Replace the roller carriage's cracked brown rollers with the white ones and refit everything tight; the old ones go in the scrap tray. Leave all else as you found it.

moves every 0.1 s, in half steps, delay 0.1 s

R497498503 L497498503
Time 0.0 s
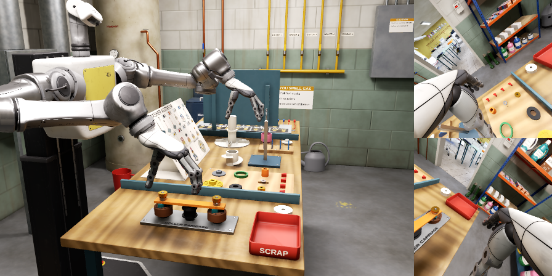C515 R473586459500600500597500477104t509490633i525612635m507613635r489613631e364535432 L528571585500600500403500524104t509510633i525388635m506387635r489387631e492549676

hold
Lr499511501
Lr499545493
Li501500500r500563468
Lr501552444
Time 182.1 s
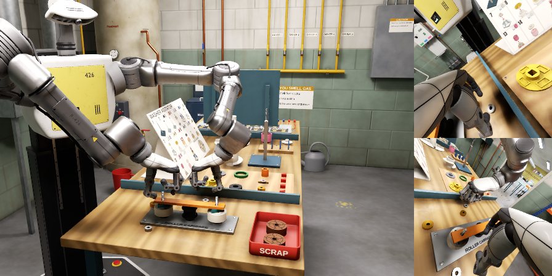C515 R462611497500600501593500536025t515520622i517577624m507547581r489544572e379503457 L492625538500600500597500476025t515479622i517423624m507453581r489457572e512535605

R472498491499536499500t500501500i500499500 Lt500498499i500503499m500500499r500500499
R472498491500538500500t500506499i501493498m500500498r500500498 Lt500499500i500501500
R473500490500538500500t500501500i500499500m500500499r500500499
R475506491500538500500t500501500i500499500 Lt500499500i500499500
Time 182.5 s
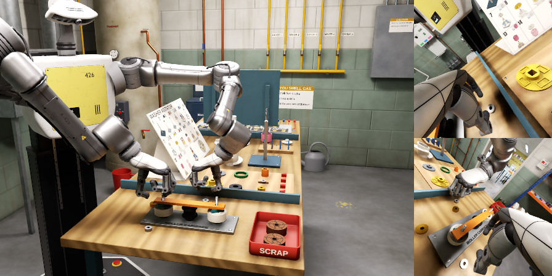C515 R456611494500600500600500509021t515524622i517575623m507547580r489544571e376501456 L492625538500600500597500476021t515476622i517425623m507453580r489457571e512535605

R475520491500536500500t500500501i500503501m500500501r500500501 Li500499500m500500501
R476534492499532501500t500501500i500502500
R482546495499524501500 Lt500499500
R489548497499514499500e504562487
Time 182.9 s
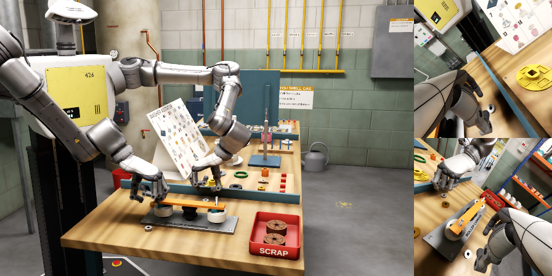C515 R451615492500600500599500483020t515525622i518575623m507547580r489544571e375504455 L492625538500600500597500476020t515475622i517424623m507453580r489457571e512535605

R493542498499506499500e499558487
R494532500
R499518501500500500500
R499508501
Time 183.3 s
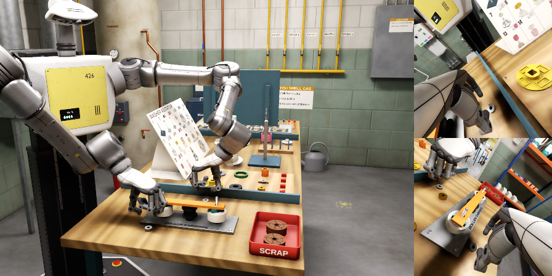C515 R450624492500600500597500476020t516526622i517576623m507547580r489544571e376515453 L492625538500600500597500476020t516475622i517424623m507453581r489457571e512535606

hold
hold
hold
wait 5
R497508500 L497508500e497506486
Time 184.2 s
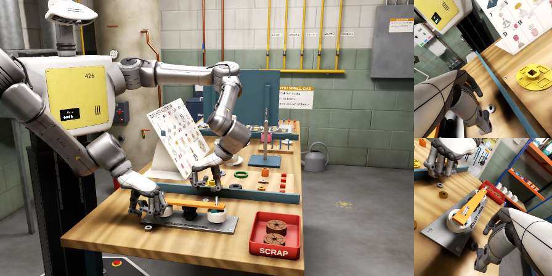C515 R450625492500600500597500476020t516526622i517576623m507547580r489544571e376516453 L492625538500600500597500476020t516475622i517424623m507453581r489457571e512535606

R497520500 L497522500e497512486
R497538500 L497538500e496524479
R496550501t500502500i500499500 L497546500t500499500i500501500
R497540500t501505500i500495500 L499538499t501495500i501505500
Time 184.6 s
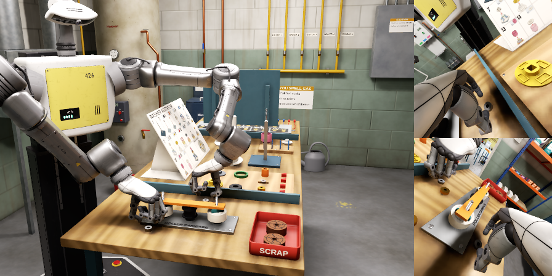C515 R450631492500600500597500476020t516526622i517576623m507547580r489544571e376520452 L492631538500600500597500476020t516475622i517424623m507453581r489457571e512537604

R499526501t502508500i501492500 L497526500t501492500i501508500
R499512501t502510500i501490500 L497512503t502490500i501510500
Rt500502500i500498500 Lt500499500i500502500m500500499
Rt500504499i500496499m500500497r500500497 Lt500496499i500505499m500500497r500500498
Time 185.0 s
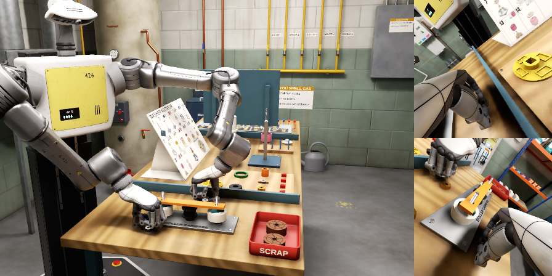C515 R450635492500600500597500476007t517534622i518568623m507547580r489544571e377527452 L492635538500600500597500476008t517466622i518432623m507453580r489457571e512541603

Rt500507497i501493497 Lt500494498i501506498m500500496r500500497
R496500501t500507498m500500496r500500497 L500500500t500493498r500500497
R496498501t500507498m500500497r500500497 L500498500t500493499i501506499m500500497r500500497
Rt500506498m500500497r500500497 Lt500494499m500500497r500500497
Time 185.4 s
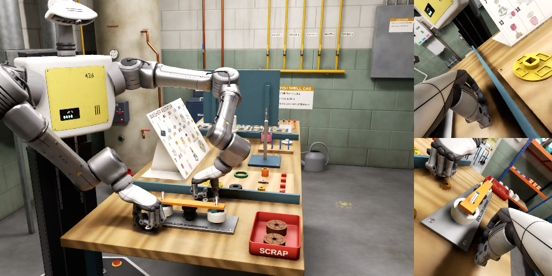C515 R450636492500600500597500476006t517535622i518567622m507547576r489544568e377527452 L492636538500600500597500476006t517465621i519433622m507453576r489457568e512541603

Rt500506498m500500497r500500497 Lt500494498m500500497r500500497
Rt500506498i501493498m500500497r500501497 Lt500493498i501507498m500500497r500499497
hold
Rt500506499m500500497r500501497 Lt500493499m500500497r500499497
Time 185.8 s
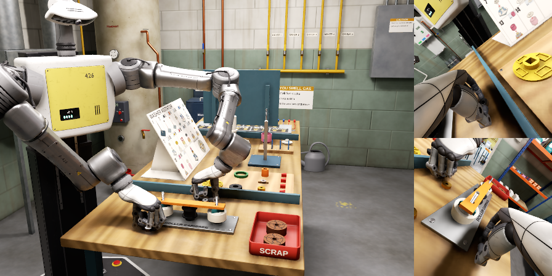C515 R450636492500600500597500476006t517535621i518567623m507547572r489544564e377527452 L492636538500600500597500476006t517465622i519433623m507453572r489456564e512541603

hold
R497494500t500506499m500500497r500501498 L500494500t500493498m500500497r500499498
R499486501 L500484500
R501472504t500507498m500501498r500501499e504474504 L500470492t500494497m500499498r500498499
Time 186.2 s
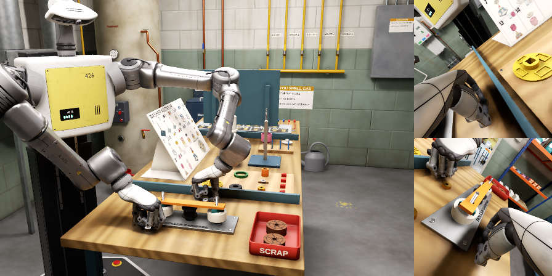C515 R450635492500600500597500476006t517535622i518567623m507547569r489545561e376527452 L492635538500600500597500476006t517465622i518433623m507453569r489455561e512541603

R504454510e513454510 L502458479t500494498i501508497
R511438523 L505452459
R521426536 L511446437
R523422544 L513448424
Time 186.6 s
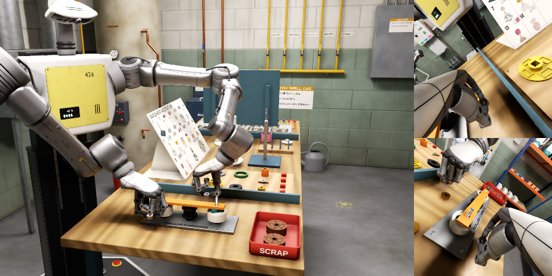C515 R452625495500600500597500476006t517535622i518567623m507548568r489546561e378518453 L494626532500600500597500476006t517465622i518433623m507452568r489453560e511537600

R526416544e529422539 L516444415
R525422543e529424542 L514442411e475488413
R520434539e522436537 L514442411e466486407
R515450530 L513444418e464490413
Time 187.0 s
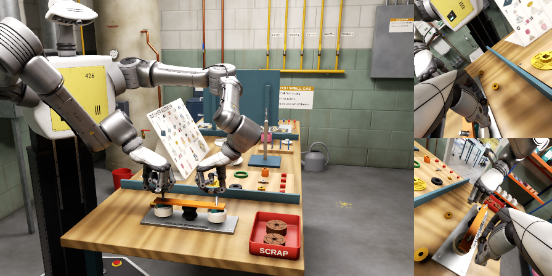C515 R458609504500600500597500476006t517535622i518567623m507548568r489546561e384503461 L497615514499600500597501476006t517465622i518433623m507452568r489453560e508535586

R508470520 L510454429e463496424
R505488514 L508464448
R503506509 L503474466
R500512503 L500486483
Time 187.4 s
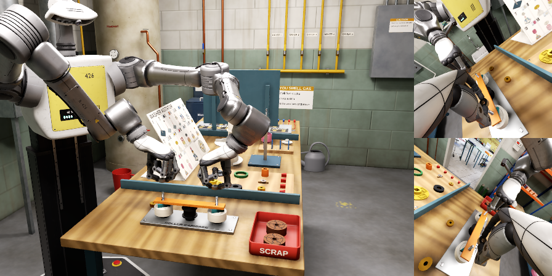C515 R460604508500600500597500476006t517535622i518567623m507548568r489546561e386496465 L500606500499600500597501476006t517465622i518433623m507452568r489453560e501533571

hold
hold
hold
L499498501t500493498m500499500
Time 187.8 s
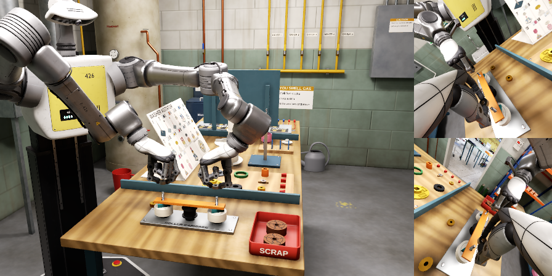C515 R460605508500600500597500476006t517535622i518567623m507548568r489546561e387498465 L500605498500600500597500476006t517465622i518433623m507452568r489453560e499533568

Lt500493498
Rt500507498m500501500 Lt500493498
Rt500507498 Lt500493498
Rt500507498 Lt500493498
Rt500506498 Lt500493498
Rt500506498 Lt500494498
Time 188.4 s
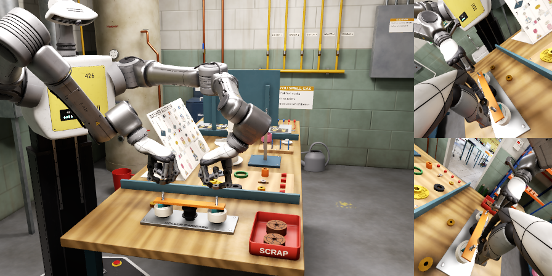C515 R460605508500600500597500476007t517535622i518567623m507549568r489546561e387498465 L500605498500600500597500476007t517465622i518433623m507451568r489453560e499533568

Rt500507498 Lt500494498
Rt500506498 Lt500493498
R497502503t500506498 L497500503t500493498
R497508503t500506498 L499506501t500493498
